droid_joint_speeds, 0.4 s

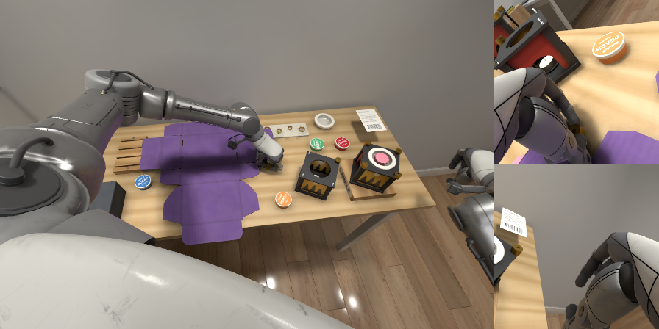R joints 12 43 -22 121 9 -67 42, 625 -335 993, 30 -6 -95, 95 0 31, 14, tips 16 29 122, 18 72 124, 7 47 80, -11 43 71. L joints 53 48 -80 94 95 -38 -49, 571 143 804, 0 0 -100, 0 100 0, 4, tips 17 -36 122, 19 -65 123, 7 -47 73, -11 -44 65. Torso joints 826. Base. Head 24 56. Camera 121 28 1512, 51 23 -83, 40 -92 0

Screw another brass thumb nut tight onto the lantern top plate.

[0.00, 0.00, 0.00, 0.00, 0.00, 0.00, 0.00, 0.87, 0.000, 0.000, 0.000, 0.000, 0.000, 0.000, 0.000, 0.000, 0.000, 0.000, 0.000, 0.000, 0.07, 0.15, -0.03, 0.31, -0.30, 0.10, 0.59, 1.00, 0.000, -0.006, 0.001, 0.000, 0.003, -0.001, 0.000, -0.001, -0.010, 0.000, -0.003, -0.007, 0.000, 0.000, 0.000, 0.000, 0.00, 0.00]
